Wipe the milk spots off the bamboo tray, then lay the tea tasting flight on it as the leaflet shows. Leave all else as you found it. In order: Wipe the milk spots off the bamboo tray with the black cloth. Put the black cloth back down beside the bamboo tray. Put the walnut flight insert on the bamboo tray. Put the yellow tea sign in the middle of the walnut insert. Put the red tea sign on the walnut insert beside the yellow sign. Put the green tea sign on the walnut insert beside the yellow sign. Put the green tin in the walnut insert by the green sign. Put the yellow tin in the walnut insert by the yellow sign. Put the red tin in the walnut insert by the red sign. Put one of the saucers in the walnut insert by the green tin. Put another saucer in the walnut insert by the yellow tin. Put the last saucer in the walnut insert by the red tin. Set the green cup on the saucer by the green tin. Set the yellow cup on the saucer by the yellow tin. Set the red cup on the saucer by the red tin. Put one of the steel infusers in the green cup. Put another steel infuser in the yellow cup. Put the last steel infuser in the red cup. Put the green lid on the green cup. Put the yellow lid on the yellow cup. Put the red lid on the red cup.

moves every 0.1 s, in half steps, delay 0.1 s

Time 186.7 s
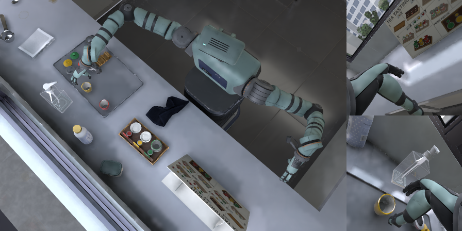C570 R387846425500600500411500455063t513502605i517578606m503577605e450797496 L639834304500600500540500592081t513510603i518411604m503411605e682831375

hold
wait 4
R502498499
hold
hold
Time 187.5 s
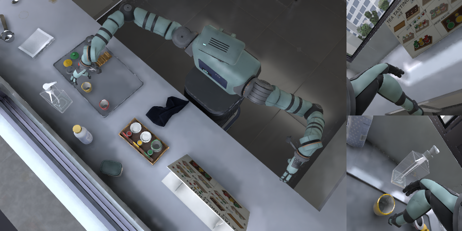C570 R387846424499600500411499455063t513502605i517578606m503577605e450797496 L639834304500600500540500592081t513510603i518411604m503411605e682831375

hold
R508504493
R511514484
R512526481501500497500
R510534482
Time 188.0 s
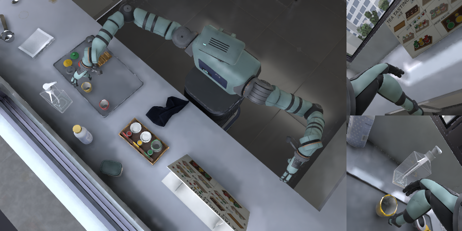C570 R388847423499600500411499455063t513502605i517578606m503577605e450798495 L639834304500600500540500592081t513510603i518411604m503411605e682831375

R507536489e494506490
R505536497t500502500i500498500m500497500
R501526502t500505500i500496500m500495500
R501518502
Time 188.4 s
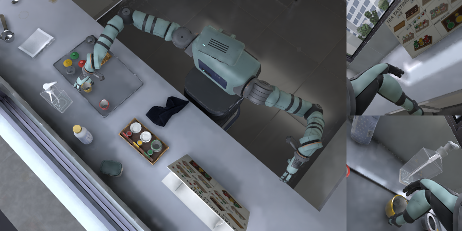C570 R390856420501600500411501455063t513502605i517578606m503577605e449800493 L639834304500600500540500592081t513510603i518411604m503411605e682832375

Ri500496500
R501500502t500504500i500498500
Rt500501500
Rt500506500i500494500m500494500
